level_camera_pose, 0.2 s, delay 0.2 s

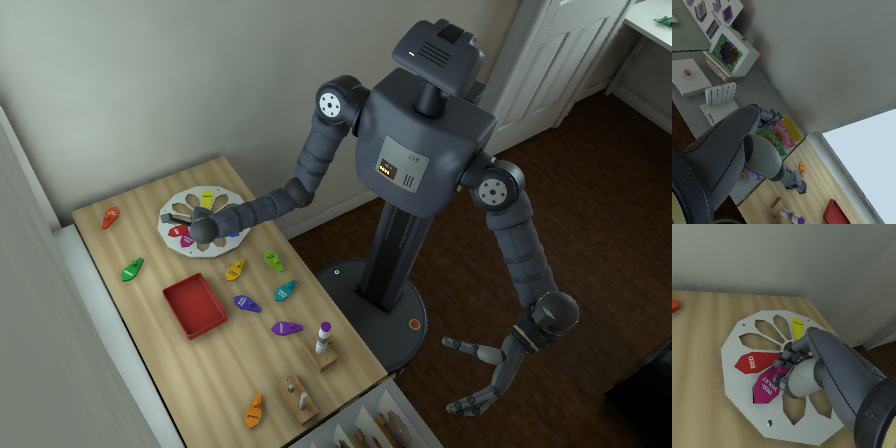R -286 1280 938, -32 94 10, 8 -8 99, 7, tips 15 33 124, 24 54 125, 6 54 124, -10 41 62, -21 40 57. L 321 870 352, -89 45 11, -6 -35 94, 96, tips 15 12 123, 21 -106 124, 4 -106 125, -13 -107 122, -28 -104 102. Base. Camera 1317, 10 78 61, 99 -12 0
R429820484468594510508492599007t500500500i500500500m500500500r500500500l500500500 L580718338411545511494465594096t500500500i500500500m500500500r500500500l500500500 B500500500

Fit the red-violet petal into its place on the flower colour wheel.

R429817484475597506512497599000t500503499i500499500m501499501r500499501
